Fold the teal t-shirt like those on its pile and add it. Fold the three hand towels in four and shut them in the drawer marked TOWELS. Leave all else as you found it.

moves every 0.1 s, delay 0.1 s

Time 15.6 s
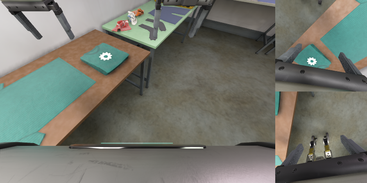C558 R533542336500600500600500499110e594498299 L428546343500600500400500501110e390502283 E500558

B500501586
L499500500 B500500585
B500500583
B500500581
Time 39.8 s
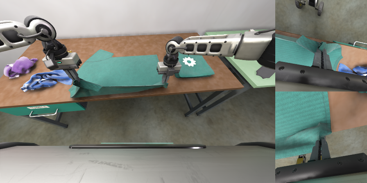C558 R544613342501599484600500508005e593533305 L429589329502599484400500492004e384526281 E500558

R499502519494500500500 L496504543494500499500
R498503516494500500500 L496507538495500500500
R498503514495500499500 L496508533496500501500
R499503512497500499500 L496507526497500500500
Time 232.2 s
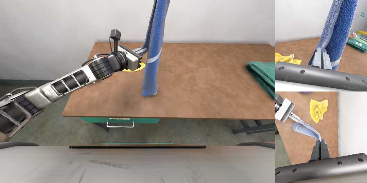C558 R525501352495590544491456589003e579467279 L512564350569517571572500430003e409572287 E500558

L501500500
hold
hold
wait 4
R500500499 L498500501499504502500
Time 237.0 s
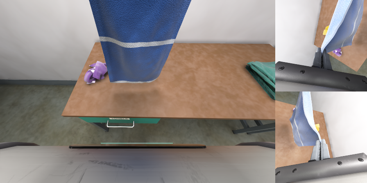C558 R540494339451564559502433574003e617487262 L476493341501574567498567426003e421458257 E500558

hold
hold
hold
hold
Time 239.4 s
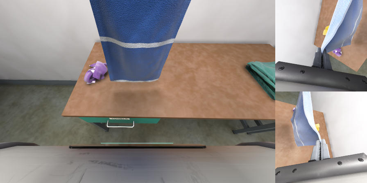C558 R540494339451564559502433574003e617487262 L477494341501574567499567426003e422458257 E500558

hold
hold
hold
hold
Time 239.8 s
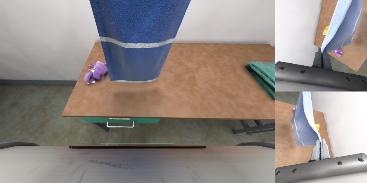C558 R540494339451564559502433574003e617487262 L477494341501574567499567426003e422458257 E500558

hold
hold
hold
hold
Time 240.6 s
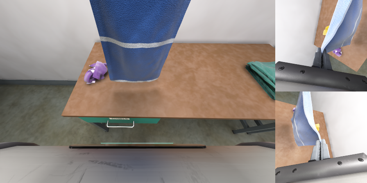C558 R540494339451564559502433574003e617487262 L477494341501574567499567426003e422458257 E500558

B501500494
B501500492
B501500490
B502500489
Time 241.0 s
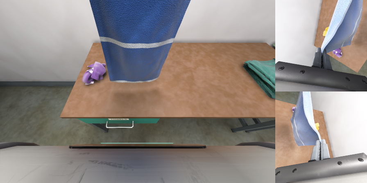C558 R540494339451564559502433574003e617487263 L477494341501574567499567426003e421458256 E500558

B502500488
B502500487
B502500485
B503500484
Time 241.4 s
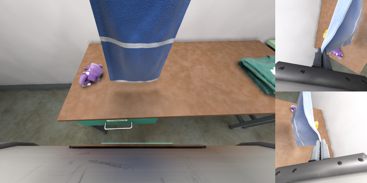C558 R540494339451564559502433574003e617487263 L477494341501574567499567426003e421458256 E500558

B503500484
B503500483
B502500482
B502500482
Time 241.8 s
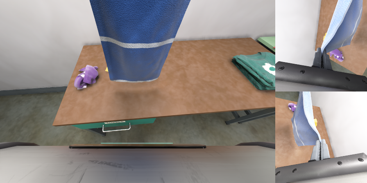C558 R540494339451564559501433574003e617487263 L477494341501574567499567426003e421458256 E500558

B503500483
B503500483
B503500482
B503500482
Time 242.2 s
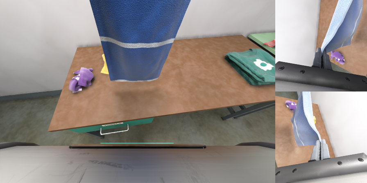C558 R540494339451564559501433574003e617487263 L477494341501574567499567426003e421458256 E500558

B503500483
B502500485
B502500486
B502500486
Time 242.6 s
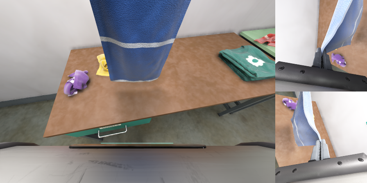C558 R540494339451564559501433574003e617487263 L477494341501574567499567426003e421458256 E500558

B502500487
B502500489
B502500491
B501500492
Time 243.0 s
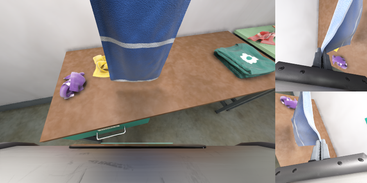C558 R540494339451564559501433574003e617487263 L477494341501574567499567426003e421458256 E500558

B501500493
B501500495
B500500497
hold
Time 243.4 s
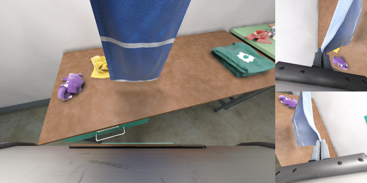C558 R540494339451564559501433574003e617487262 L477494341501574567499567426003e421458257 E500558

hold
B501500499
B501500498
B501500497
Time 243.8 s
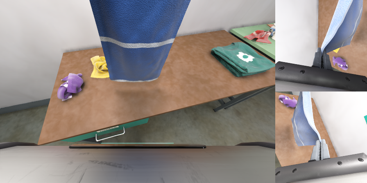C558 R540494339451564559501433574003e617487262 L477494341501574567499567426003e422458257 E500558

B500500496
B500500495
B501500494
B501500494
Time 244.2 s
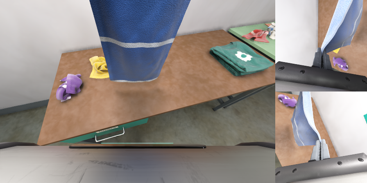C558 R540494339451564559501433574003e617487263 L477494341501574567499567426003e421458257 E500558

B501500493
B501500493
B502500492
B501500492
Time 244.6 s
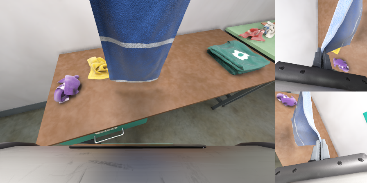C558 R540494339451564559501433574003e617487263 L477494341501574567499567426003e421458257 E500558

B501500491
B501500491
B502500491
B499500505
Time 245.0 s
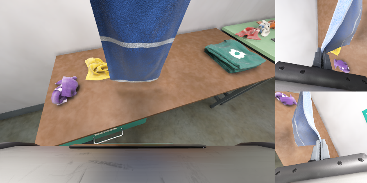C558 R540494339451564559501433574003e617487263 L477493341501574567499567426003e422458257 E500558

B498500515
B498499517
hold
hold
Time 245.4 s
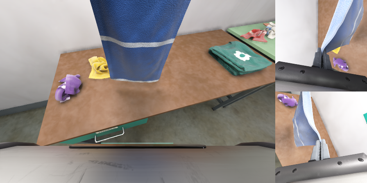C558 R540494339451564559501433574003e617487262 L477493341501574567499567426003e422458257 E500558

hold
hold
hold
hold
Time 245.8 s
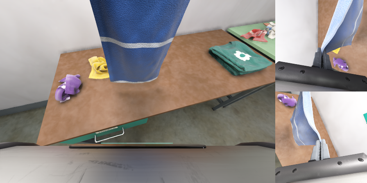C558 R540494339451564559501433574003e617487262 L477494341501574567499567426003e422458257 E500558

hold
hold
hold
hold
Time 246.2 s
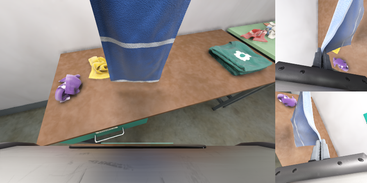C558 R540494339451564559501433574003e617487262 L477494341501574567499567426003e422458257 E500558

hold
hold
hold
hold
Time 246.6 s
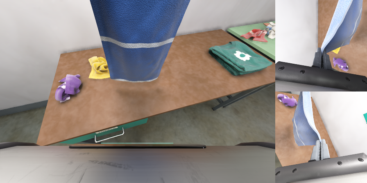C558 R540494339451564559501433574003e617487262 L477494341501574567499567426003e422458257 E500558

hold
hold
hold
R500503493 L500504492501500500500e493502499
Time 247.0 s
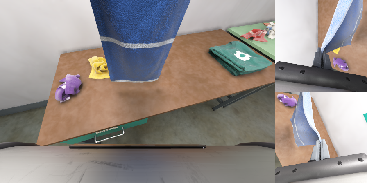C558 R540494339451564559501433574003e617487262 L477494341501574567499567426003e422458257 E500558

R500506486501501499500e507508495 L500509484e486505498
R500509478502501499500e510513494 L499515476502500500500e482508498
R501514474502501498500e512516493 L499520472502499500500e480509498
R501518472501502498500e512517492 L499524470e480510501
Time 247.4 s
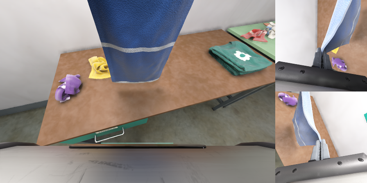C558 R540497332452563561501431573003e619490260 L476498333501573569499569427003e417460256 E500558

R501521472500502498500 L500527471e482511505
R500525472500502497500 L500529471500500500500e484512508
R500527473500503497500e509515493 L499530473e486511510
R500527480500503497500e507514498 L499530480e490510513
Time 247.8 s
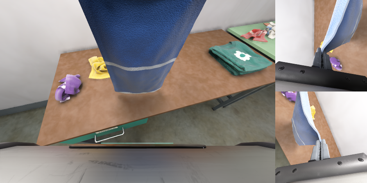C558 R540507320457565563501430572003e624496256 L476510321501572569500569428003e409465258 E500558

R500526490499503497500e504509500 L500528490e495509518
R500524505499503497500e500502504 L501526505e497512526
R500523518499503497500e497498509 L500523519499500501500e498517534
R500521530499502497500e494495515 L500521530498500500500e499519536
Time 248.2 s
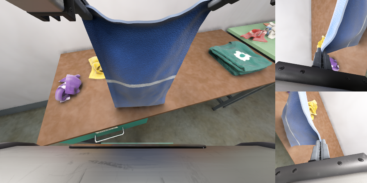C558 R540517318463567564501431572003e625500257 L476522319501572569500569428003e406469266 E500558

R500520537498503497500 L500520537e502516530
R500520539499503497500 L500520539499501500500e504513524
R500521539499503498500 L500521538499501501500e506512521
R500522536499503498500 L500521535e507511520
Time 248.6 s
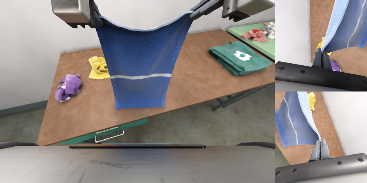C558 R540526333468570564500433574003e622498264 L476530334501574567500567426003e407476279 E500558

R501522532499503497500 L500522532499500500500e507511518
R501522530498502497500 L500522530498500500500e506511517
R500523529498502498500 L500523528498500500500e507512518
R500524530498502498500 L500523528498500500500e507512517
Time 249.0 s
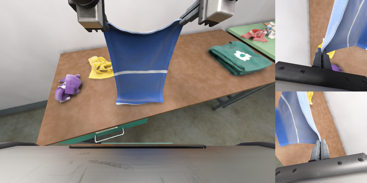C558 R541536347473573563500435576003e617497273 L476540348500576565500565424003e410481287 E500558

R500525529498502498500 L500524527498501500500e507512516
R500525529498502498500 L500524527498501500500
R500525528499502498500 L500525526498500500500
R500525528498502498500 L500525526498500500500
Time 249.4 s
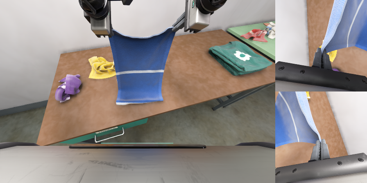C558 R541547360477576561501437578003e612498282 L476550360501578563499563422003e413487294 E500558

R501525527498502498500 L500525526498500500500
R500526527497502498500 L500525526498500500500
R500527526497502498500 L500526525497500500500
R500527526497502498500e481508519 L500526525497501500500
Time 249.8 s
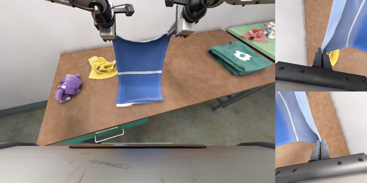C558 R541558372481579559501440580003e606501291 L477561371500580560500560420003e417494301 E500558

R500527526497501498500e481509518 L500527524497500500500
R500527526497501498500 L500527524497500500500
R500528524497502499500 L500527524497500500500
R500526522497502499500 L500525521497500500500
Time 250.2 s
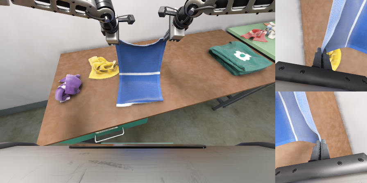C558 R541570383484582555501444583003e597506299 L477573381500583556499556417003e423502307 E500558

R500522519498501499500 L501522518498500500500
R500516515499500499500 L500516514498500500500
R500512510499500499500 L500512510
R500507505 L500506505
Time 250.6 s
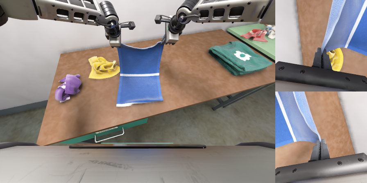C558 R541579390486584553501446584003e591513305 L477582388500585553499553415003e428510311 E500558

hold
hold
R501499500499501500500
hold
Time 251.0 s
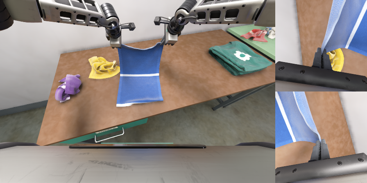C558 R541580391486584553501447585003e590514306 L477583389500585553499553415003e429512312 E500558

R500500500
L500500500
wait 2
R500501499
L500500500
hold
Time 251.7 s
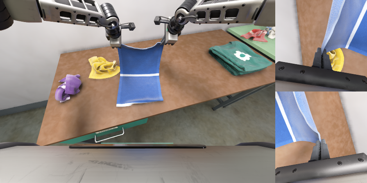C558 R541580391487584553501447585003e589514306 L477583389500585553499553415003e429512312 E500558

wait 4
B497500500
B488500500
B479500500
R500498498 B478500500
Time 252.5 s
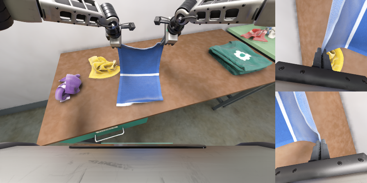C558 R541580391487584552501447585003e589514305 L477583389500585553499553415003e429512311 E500558

hold
hold
hold
hold
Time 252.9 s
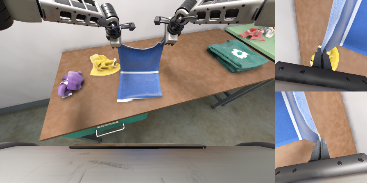C558 R541580391487584553501447585003e589514306 L477583389500584554499554416003e429512312 E500558

hold
hold
hold
hold
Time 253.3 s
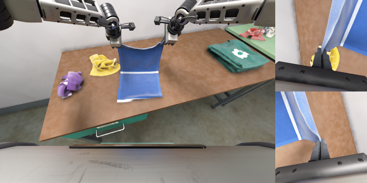C558 R541580391487584553501447585003e589514306 L477583389500585553499553415003e429512312 E500558

hold
hold
R501492494501500500500 L501493495501500500500
R501483487501499501500 L501484489
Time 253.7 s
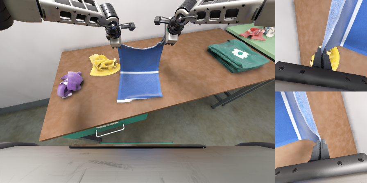C558 R541580391487584553501447585003e589514306 L477583389500585553499553415003e429512312 E500558

R502472479502499502500 L502475482502500500500
R502467474503499502500 L503470478503500500500
R502465472503499502500 L503469476503501500500
R502466472503499502500 L502470475503501500500
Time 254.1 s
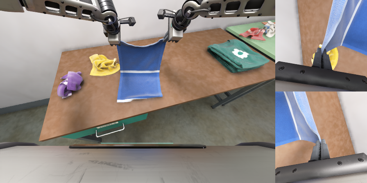C558 R542570383484582555501444583003e597508300 L478573383500583556500556417003e425504308 E500558

R502467472503498502500 L502471474503500500500
R501467471503498502500e519485477 L502472473503500500500
R501467470503498502500e518486476 L501473472503500500500
R500468469503498503500e518490476 L500474471503500500500
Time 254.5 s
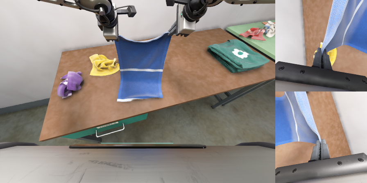C558 R542555371481578559501440580003e606501291 L478561372501580561499561420003e419496303 E500558

R500469469503497504500 L500475469502500501500
R500469468503497504500 L501476468502500501500e492481483
R500470467502497504500 L501477467502500500500e492482482
R499470467502496504500 L500477467503500500500e491484482
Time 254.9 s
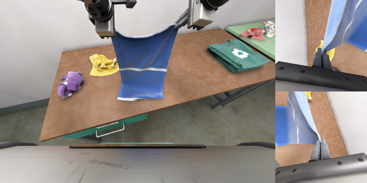C558 R542542357475574562501436577003e614498280 L478550358501577564499564423003e414488296 E500558

R499470468503496504500 L499476467503500500500e492485482
R499469468503496504500 L500476468502500500500e493486482
R499468469502496505500 L501476469502500500500e494487482
R499468470502496505500 L501477470502500501500e495487482
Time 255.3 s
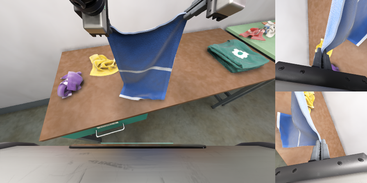C558 R542529343467570563501433574003e620499270 L478540344501574567499567426003e410482288 E500558

R499471473502496504500 L500479473502500500500e496488483
R499474477502497503500 L501481477e497490485
R499479482501498503500 L501485482501500500500
R500485487501498502500 L500489487
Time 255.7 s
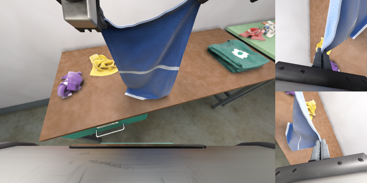C558 R541516332460566563501431573003e624500262 L478530333502573569499569427003e408477281 E500558

R500492494 L500494493
hold
hold
hold
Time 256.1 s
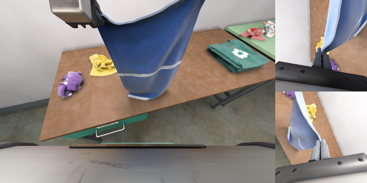C558 R541512328457565563501431572003e624500260 L478527329501572569499569428003e408475278 E500558

hold
hold
hold
R500499500
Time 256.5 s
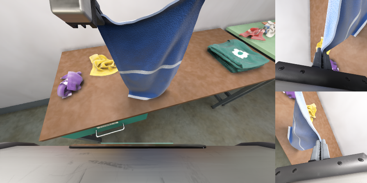C558 R541512328457565563501431572003e624500260 L479527329501572569499569428003e408475278 E500558

hold
hold
hold
hold
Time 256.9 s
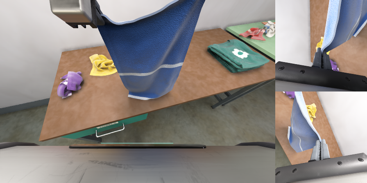C558 R541512328457565563501431572003e624500260 L479527329501572569499569428003e408475278 E500558

hold
hold
hold
hold
